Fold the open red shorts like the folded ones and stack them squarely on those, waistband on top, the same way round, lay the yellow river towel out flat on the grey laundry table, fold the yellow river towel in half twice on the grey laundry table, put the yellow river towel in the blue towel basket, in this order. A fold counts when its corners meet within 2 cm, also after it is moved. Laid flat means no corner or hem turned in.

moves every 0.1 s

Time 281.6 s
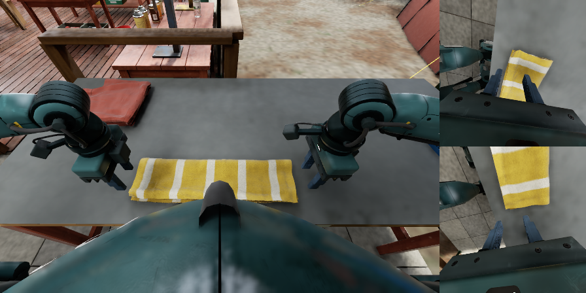C553 R549601302500600500502500600043e619547274 L437602304500600500502500600044e368541274 E500552

hold
B500501500
B500504500
B499511500
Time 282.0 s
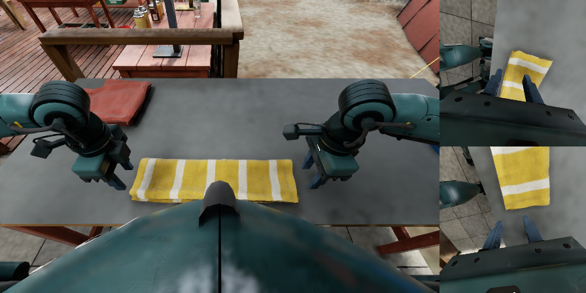C553 R549601302500600500502500600043e619547274 L437602304500600500502500600044e368541274 E500552

B498519500
B497526500
B497531500
B496533500
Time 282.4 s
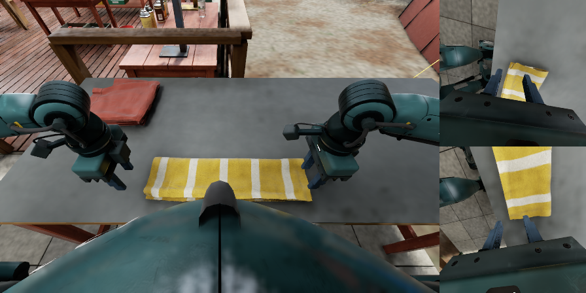C553 R549601302500600500502500600043e620547274 L437602304500600500502500600044e370541275 E500552

B496532500
B497529500
B498524500
B498517500
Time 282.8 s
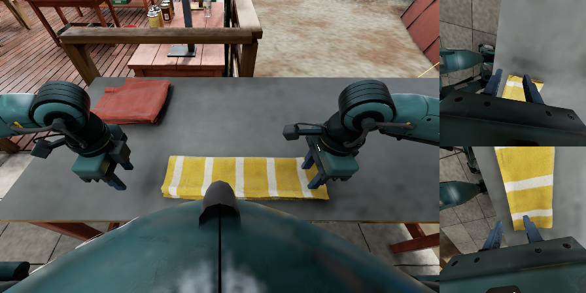C553 R549601302500600500502500600043e620547274 L437602304500600500502500600044e369541274 E500552

B499509500
hold
hold
hold
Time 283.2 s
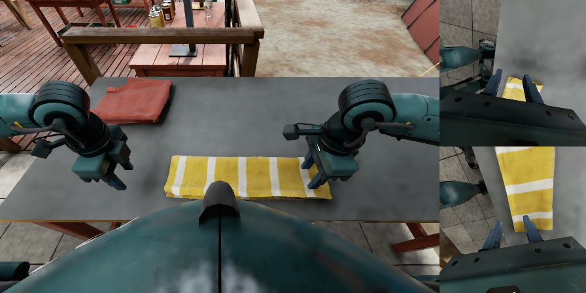C553 R549601302500600500502500600043e618547273 L437602304500600500502500600044e368541274 E500552

hold
hold
R503500502500497500511 L497498501
R506500503500493500500 L494496501501500500500
R508500504500491501500 L492495502
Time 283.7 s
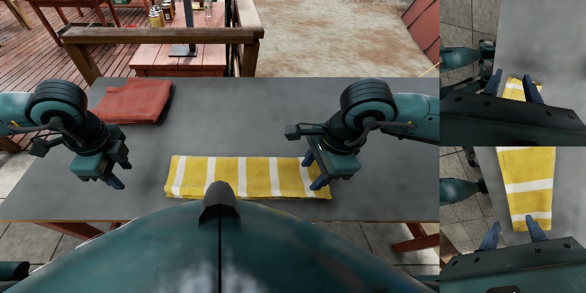C553 R550601303500600500497500600054e619547273 L436601304500600500502500600044e367540273 E500552

R508501505500490501500 L492495502501500500500
R509501506500489501500 L491494503501500500500
R510501506501487500500 L489493503501500500500
R511502506501486500500 L488493503501500500500
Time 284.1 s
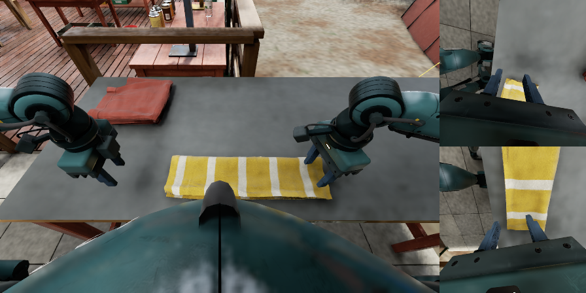C553 R554601305499600500483500599054e621546269 L432599305501600501502499600044e365540269 E500552

R511503506500486501500 L487493503501500500500
R511503506500485501500 L487492504502500500500
R511503506500484501500 L486491505
R511503506500484500500 L485491505502500501500
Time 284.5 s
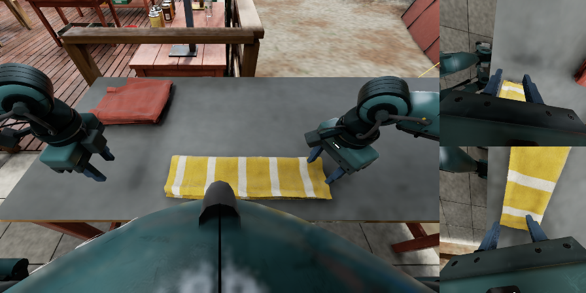C553 R559603308498600501459499591054e623546266 L426595307501600504502496600044e363539264 E500552

R511504507500483501500 L485491505
R511505506501482501500 L484490505502500500500
R511505506501482501500 L484490506
R510505505500482501500 L483490506502500500500
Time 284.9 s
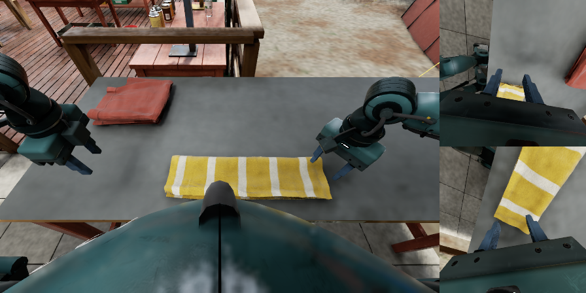C553 R563604310496600501440497580054e624546262 L420592309501600506502494600044e362538258 E500552

R509506505500482501500 L483490507
R509507504501482501500 L483490506502500500500
R509507503501482501500 L484491506502500500500
R508508503501483501500 L484491506502500501500
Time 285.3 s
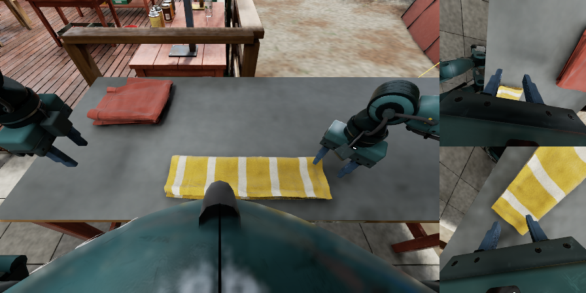C553 R567607312494600500419495559054e625546260 L412587312501600509502491600044e360538253 E500552

R507509503501483500500 L484490507502500501500
R507511503501483500500 L484490507503499500500
R507513502501484501500 L484491507503500500500
R506514502501485501500 L484491507502500500500
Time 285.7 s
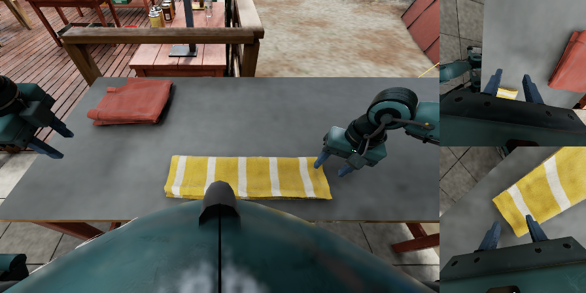C553 R570612313493600500407494537054e625547259 L406583315500599512502488599044e360538250 E500552

R506515502501485501500 L485492506502500500500
R505515502501486501500 L486493506502500500500
R504514501501488500500 L488493506502500500500
R503513501501489500500 L488493506502500500500
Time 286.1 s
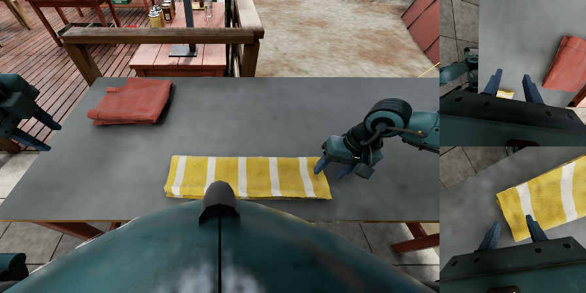C553 R572617314492600500402492520054e625548258 L400580318501599515502485599044e360538247 E500552

R502512501501489501500 L489493505
R502511501500490501500 L490494504501500500500
R502510501500492500500 L492496504501500500500
R501506500500495500500 L495498503
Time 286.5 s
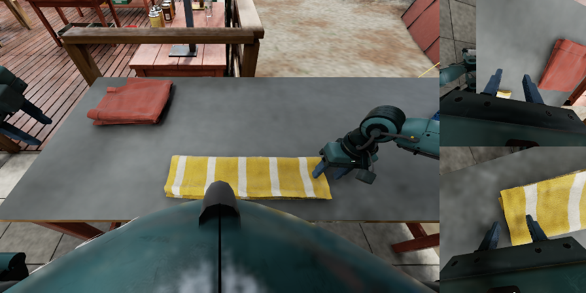C553 R573623315491600500400491503054e625549259 L395577320501599517502483599044e359538246 E500552

hold
hold
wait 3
L501500500
hold
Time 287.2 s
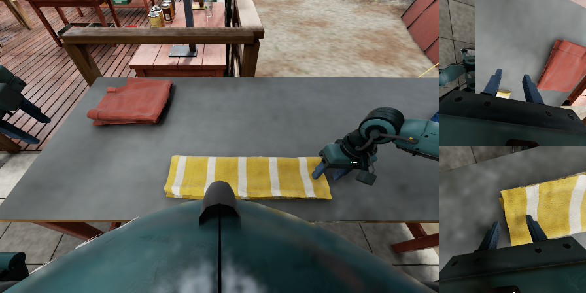C553 R573623314491600500400491502054e625549259 L395577320501599517502483599044e359538246 E500552

hold
hold
R500505500
R499512500
R499515500
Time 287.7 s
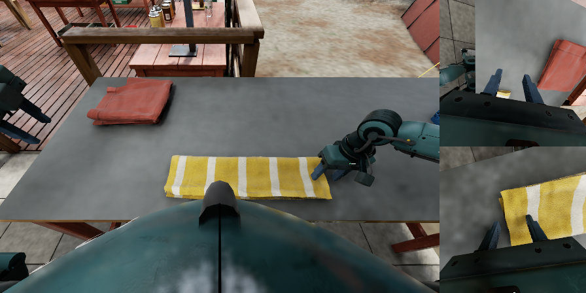C553 R573625315491600500400491502054e624550259 L395577320501599517502483599044e359538246 E500552

R499510500
R500505499
R500503500
R500504500
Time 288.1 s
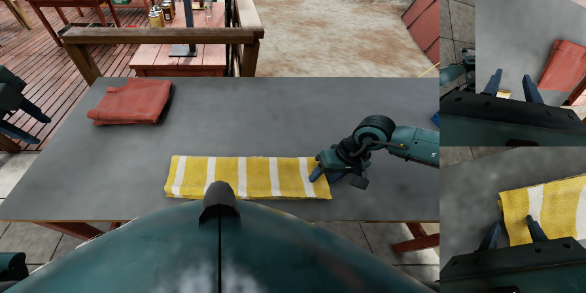C553 R573629315491600500400491502054e624551260 L395577320501599517502483599044e359538246 E500552

R500504500
R500504500
R500503500
R499504500
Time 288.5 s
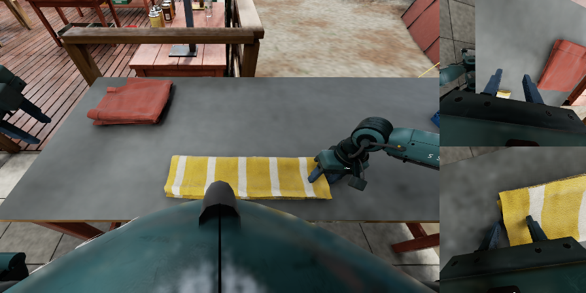C553 R573630315491600500400491502054e624551260 L395577320501599517502483599044e359538246 E500552

R499504500
hold
R500503499
hold
hold
R500504500
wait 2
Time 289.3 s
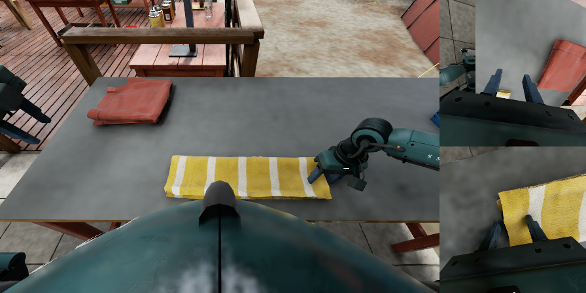C552 R573630315491600500400491502054e624552260 L395577320501599517502483599044e360538247 E500552

hold
R500503499500500500490
hold
R501504499500500501500
R502504499500501501497
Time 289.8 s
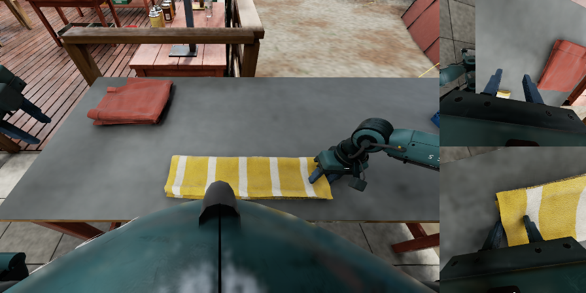C553 R572630315489599501401489501045e624551260 L395577320501599517502483599044e360538247 E500552

R502503500499501501500
R501504499499500500500
hold
hold
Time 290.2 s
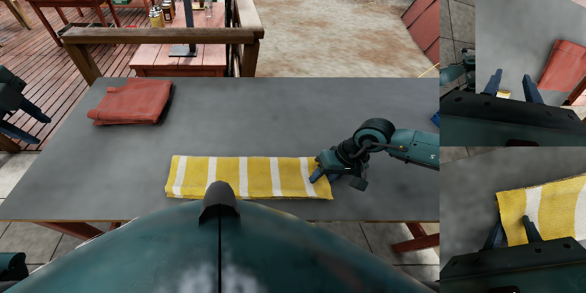C552 R572630315488599500401488502042e624551259 L395577320501599517502483599044e360538247 E500552

R501504499500500500490
R501504499500500501500
hold
R503504499499500501500
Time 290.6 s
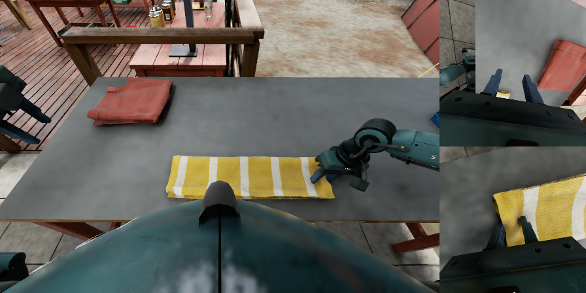C552 R572630315486599501401486501033e624551259 L395577320501599517502483599044e360538247 E500552

hold
hold
hold
hold
R502504499500501500490
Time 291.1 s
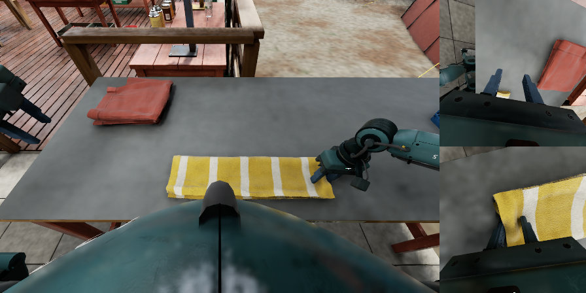C552 R572630315485599501401485501032e625551259 L395577320501599517502483599044e360538247 E500552

hold
R501504499499500501500
R502504499499500501497
hold
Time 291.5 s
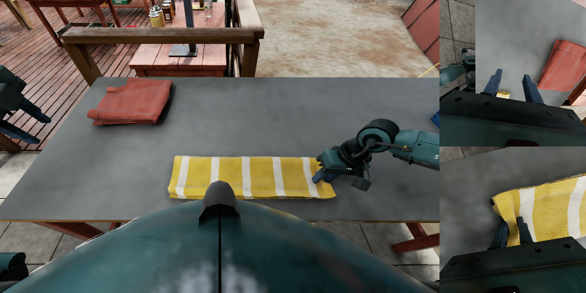C553 R572630315483598501402483502022e625551258 L395577320501599517502483599044e360538247 E500552

R503505499500500500500
hold
hold
R503505499499500499490
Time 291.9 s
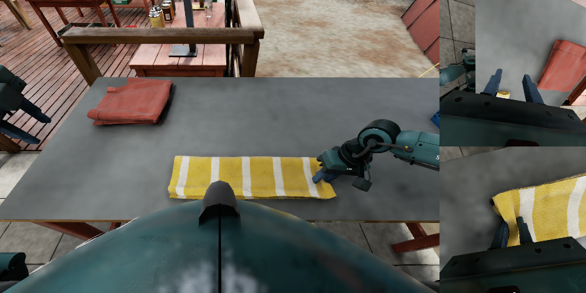C552 R572630315482598501402482502021e625551258 L395577320501599517502483599044e360538247 E500552

R503504499499500499490
R503504499499500499492
R502505499500500499492
R502504499500500499493
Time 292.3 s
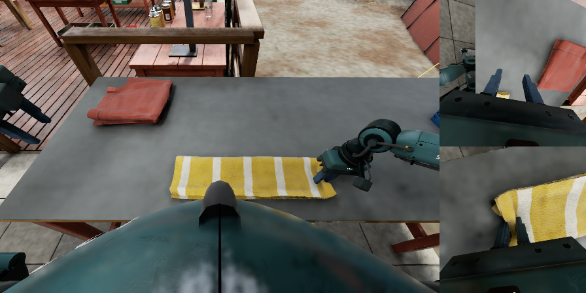C552 R572630315481598501402481501014e625551258 L395577320501599517502483599044e360538247 E500552

R502504499499500499493
R502504499499500499493
hold
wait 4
R501497500500500501500
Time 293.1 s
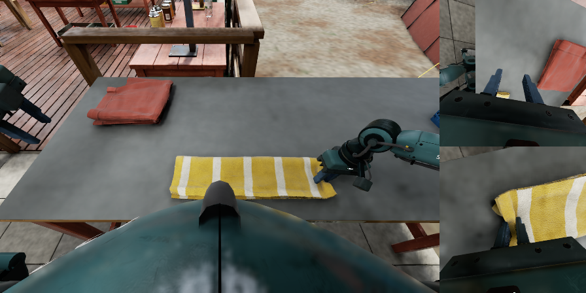C552 R572630315481598501402481501014e625551258 L395577320501599517502483599044e360538247 E500552

R501494499500501502500
R500490500500501503500
R499487500500500504500
R497485500500500504500
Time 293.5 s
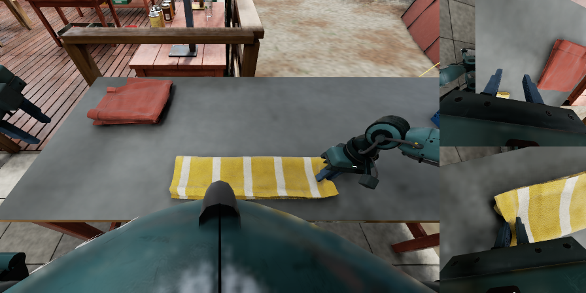C553 R572626315477597501403477502013e626549255 L395577320501599517502483599044e359538246 E500552

R497485500499500505500
R496484501499500505500
R495484501500500506500
R494483500500500506500
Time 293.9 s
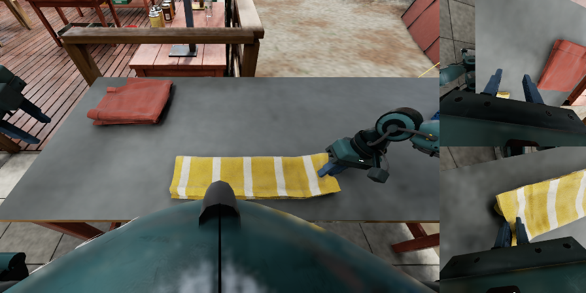C553 R570619315470595500405470502013e626547253 L395577320501599517502483599044e359538246 E500552

R494482500500500506500
R493482500500500504500
R492482501500500503500
R490482501500500502500
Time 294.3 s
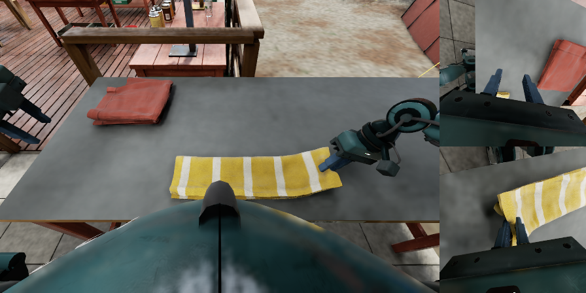C553 R568612315464593500407464502013e627546252 L395577320501599517502483599044e359538246 E500552

R488481501500500502500
R486481500
R484481500500500501500
R483482501500500501500
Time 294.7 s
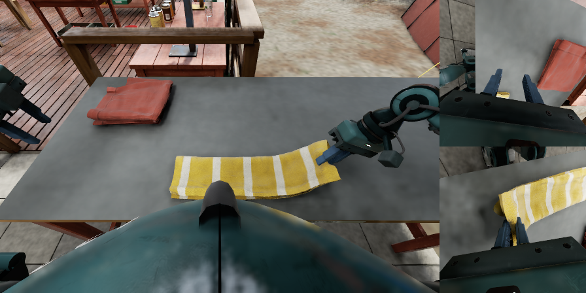C553 R563605315462593500407462502012e626545254 L395577320501599517502483599044e359538246 E500552

R483483501
R482483501500500499500
R480483501500500496500
R478484501500500494500
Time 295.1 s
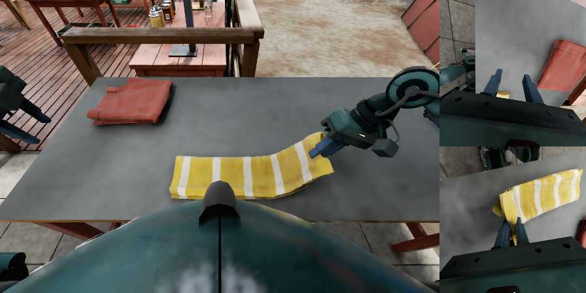C553 R554596315464593500407464502013e625546259 L395577320501599517502483599044e359538246 E500552

R476484500500500494500
R476485501500500494500e488497528
R475487500500500493500e485496531
R475489500500500492500e482496533
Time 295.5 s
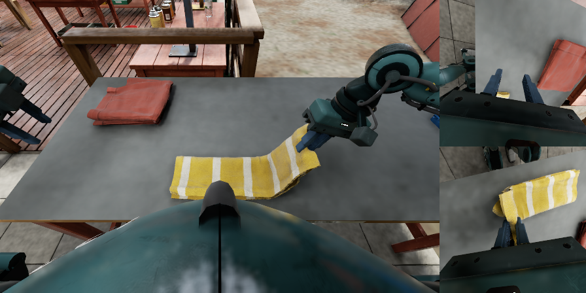C553 R544590315473596500404473502013e620545272 L395577320501599517502483599044e359538246 E500552

R475491500500500492500e480496533
R474491501500500491500
R474492501500500490500
R474493500500500490500
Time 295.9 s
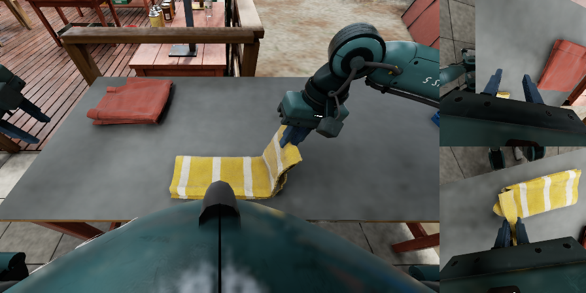C553 R535586316485599500401485502013e609542287 L395577320501599517502483599044e359538247 E500552

R474494500500500490500
R473496500500500490500
R472498500500500490500
R472500500500499490500
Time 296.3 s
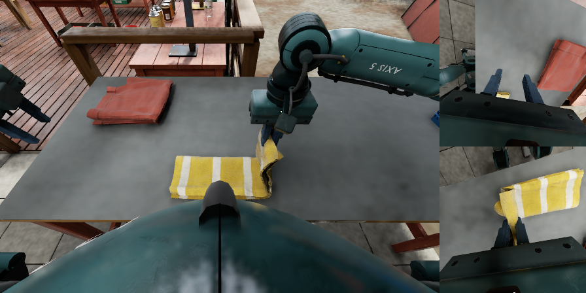C553 R524584316500600500400500503013e594539300 L395577320501599517502483599044e359538247 E500552

R473502500500499491500e460486521
R473502500500500491500e459480518 Le500499499
R473502500500500491500e458478515
R473503500500500491500e457478512
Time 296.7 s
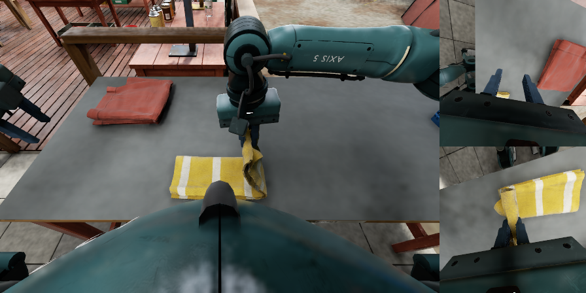C553 R511585316516599500401516502013e577533309 L395577320501599517502483599044e359538246 E500552

R474505500500500491500e458485509
R475505500500500492500e458490507
R476507500500500493500e462491504
R478508500500499495500e465494502
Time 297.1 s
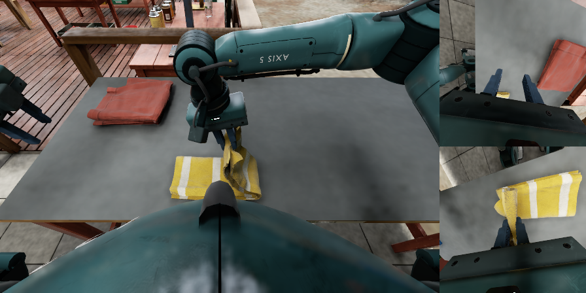C553 R500588316528596499404528503013e559527312 L395577320501599517502483599044e359538246 E500552

R478510500500499495500e468501501
R479511500500500495500
R480513500500500495500
R482513500500500496500
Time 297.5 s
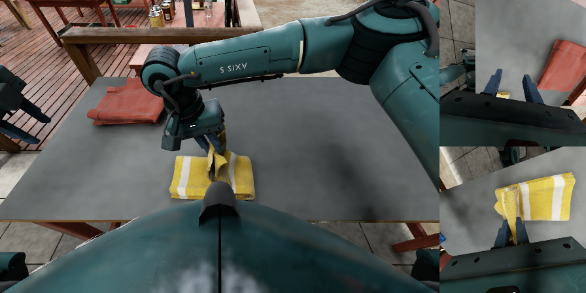C553 R492592317535594499406535502013e546529313 L395577320501599517502483599044e359538246 E500552

R484512500500500496500
R486512500500500497500
R487513499500500498500
R487513500500500499500
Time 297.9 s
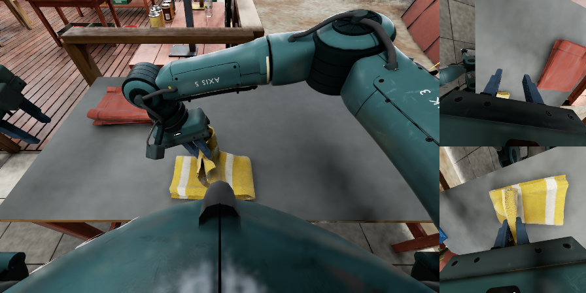C553 R485598317540592498408540502013e536532312 L395577320501599517502483599044e360538246 E500552

R488513500500500499500
R490513500500499498500
R491513500
R491513500500500499500
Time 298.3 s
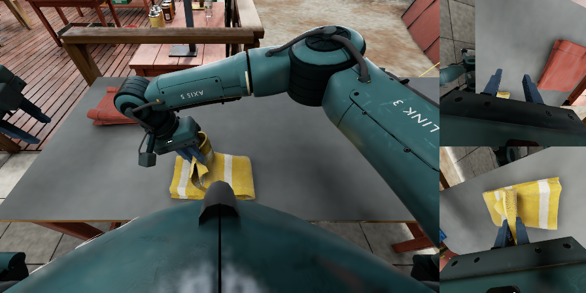C553 R481603317542591499409542502013e530536310 L395577320501599517502483599044e359538246 E500552

R492512500500500499500
R493511500
R494510499501500499500
R497506500
